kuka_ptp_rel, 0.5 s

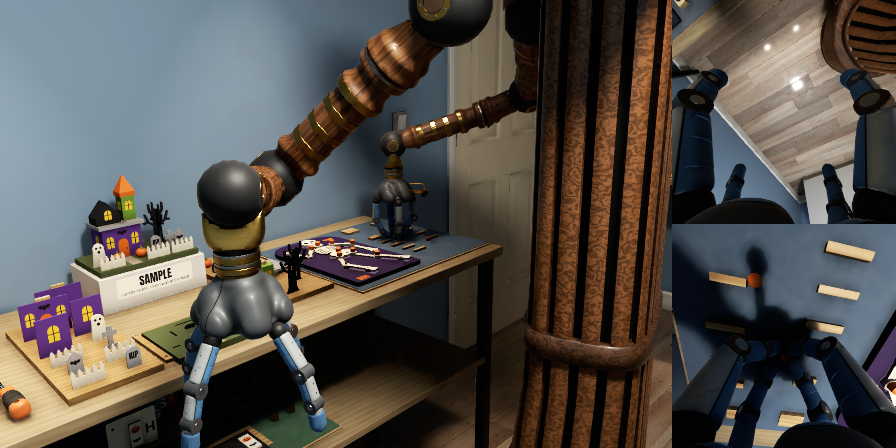R joints 79 67 -112 97 63 -73 -13, 559 -491 26, 0 0 -100, 77 64 0, 22, tips 0 -21 179, 21 0 179, 0 21 179, -22 0 179. L joints -3 51 105 127 -50 -102 -35, 217 618 127, 0 0 -100, 0 -100 0, 195, tips 0 110 179, 110 0 179, 0 -110 179, -110 0 179. Torso joints 481. Base. Camera -286 1164 559, 52 -81 -26, -85 -53 -4

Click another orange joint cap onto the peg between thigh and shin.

R: PTP_REL {A1 -0.09, A2 -0.01, A3 0.03, A4 -0.11, A5 0.04, A6 -0.01, A7 -0.02}
R: GRIP(0.0)
R: SET_thumb({thumb_x 0.0, thumb_y 6.0, thumb_z -0.2})
R: SET_index({index_x -7.3, index_y 0.0, index_z 0.2})
R: SET_middle({middle_x 0.0, middle_y -7.2, middle_z 0.2})
R: SET_ring({ring_x 6.2, ring_y 0.0, ring_z 0.2})
L: PTP_REL {A1 -0.05, A2 0.02, A3 -0.02, A4 -0.04, A5 -0.05, A6 0.04, A7 0.09}
